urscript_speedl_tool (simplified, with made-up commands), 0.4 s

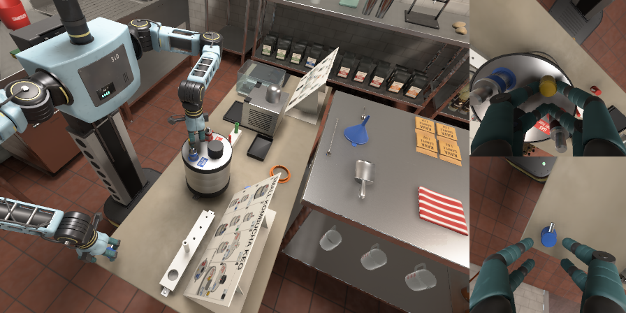R -379 843 242, 0 100 0, 100 0 6, 42, tips 19 -29 131, 19 29 131, -19 29 131, -19 -29 131. L -102 678 624, 1 100 1, -26 -1 97, 18, tips 20 17 130, 19 -17 130, -19 -4 127, -19 6 128. Base. Camera 1682, 5 78 63, 100 -7 0

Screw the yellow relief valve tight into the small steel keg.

right: speedl(in_tool([0.000, 0.000, 0.000, 0.00, 0.00, 0.00]), a=5)
right: rq_move(159)
right: set_thumb([0.000, 0.000, 0.000])
right: set_index([0.000, 0.000, 0.000])
right: set_middle([0.000, 0.000, 0.000])
right: set_ring([0.000, 0.000, 0.000])
left: speedl(in_tool([0.000, -0.005, 0.000, 0.00, 0.00, 0.19]), a=5)
left: rq_move(247)
left: set_thumb([0.000, 0.000, 0.000])
left: set_index([0.000, 0.000, 0.000])
left: set_middle([0.000, 0.000, 0.000])
left: set_ring([0.000, 0.000, 0.000])
set_base([0.000, 0.000, 0.000])
